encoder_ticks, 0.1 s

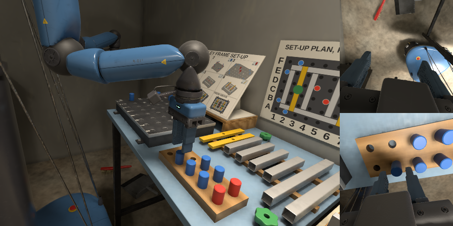R joints 42 -4 106 0 -101 -40, 323 -436 85, 0 0 -100, -5 -100 0, 36. L joints 35 13 94 0 -107 -35, 433 464 132, 0 0 -100, 0 -100 0, 94. Torso joints 832. Base. Camera 35 -772 331, 54 77 -34, 83 -55 9
2529,1998,3254,2050,894,1598,36,2448,2194,3114,2048,836,1648,94,832,0,0,2048

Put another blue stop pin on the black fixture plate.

2528,1996,3228,2050,921,1599,36,2447,2194,3114,2048,836,1649,94,832,0,0,2048
